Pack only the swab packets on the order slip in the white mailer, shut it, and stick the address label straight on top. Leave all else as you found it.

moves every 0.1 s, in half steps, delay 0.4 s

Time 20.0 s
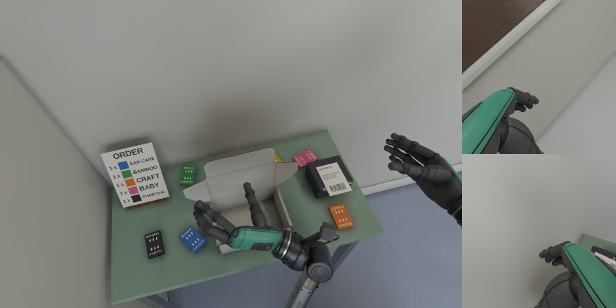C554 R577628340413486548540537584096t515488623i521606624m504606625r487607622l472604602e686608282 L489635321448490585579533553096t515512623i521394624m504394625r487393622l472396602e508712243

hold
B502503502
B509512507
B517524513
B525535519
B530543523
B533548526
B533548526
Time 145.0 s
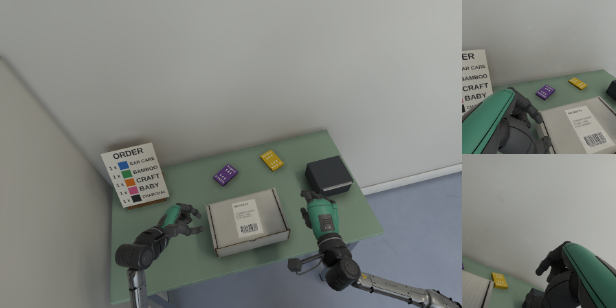C554 R539691344483571569500430572018t515524625i515570625m506543574r490540566l479539560e626699268 L463693332560578515524500403012t515472624i515434625m506456575r490460566l479461560e446702230

hold
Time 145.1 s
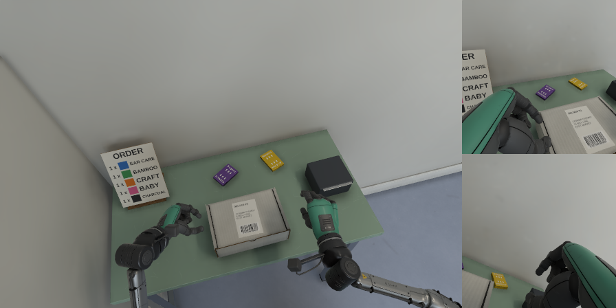C554 R539691344483571569500430572018t515524625i515570625m506543574r490540566l479539560e626699268 L463693332560578515524500403012t515472624i515434625m506456575r490460566l479461560e446702230

done
